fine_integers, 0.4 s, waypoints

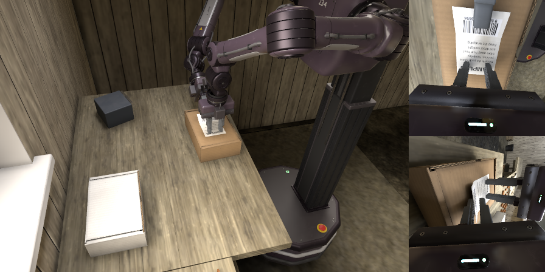R 448 -49 885, -3 87 -50, -3 50 87, 10. L 443 39 878, 1 0 -100, -100 -5 -1, 30. Base. Camera 686 805 1565, -19 -72 -67, -97 25 1
44802,-4897,88539,644,-27085,-15653,999,44346,3861,87840,-22655,21650,-155,2975,0,0,0

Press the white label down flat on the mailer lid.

44862,-5568,89181,587,-27018,-15631,1000,44278,3917,87346,-22690,21701,-29,2999,-4,-1,1
